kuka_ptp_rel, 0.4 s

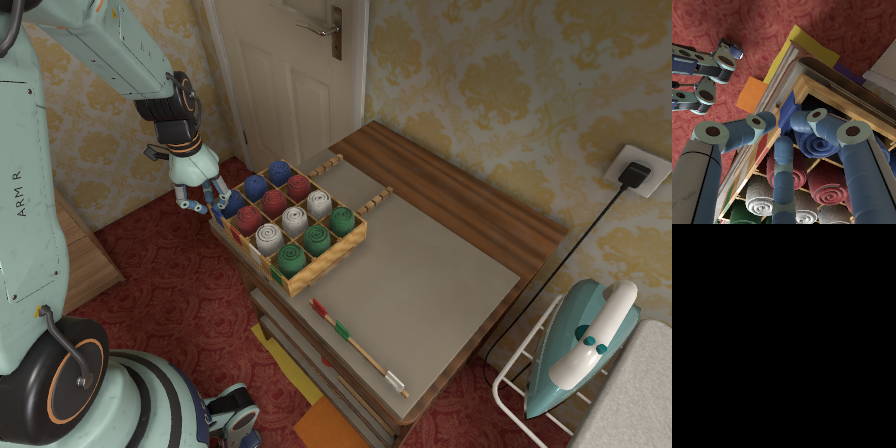R joints -51 19 122 -13 33 51, 240 313 112, 1 0 -100, 99 17 1, 17, tips 0 -17 147, 15 7 146, -14 8 146. Torso joints 263. Base. Camera 169 -284 684, 35 54 -77, 83 -56 -1

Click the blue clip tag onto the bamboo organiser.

PTP_REL {A1 0.60, A2 -2.18, A3 0.52, A4 0.62, A5 1.47, A6 -1.30}
GRIP(20.9)
SET_index({index_x 0.5, index_y 2.2, index_z 1.7})
SET_middle({middle_x -2.2, middle_y 1.1, middle_z 1.8})
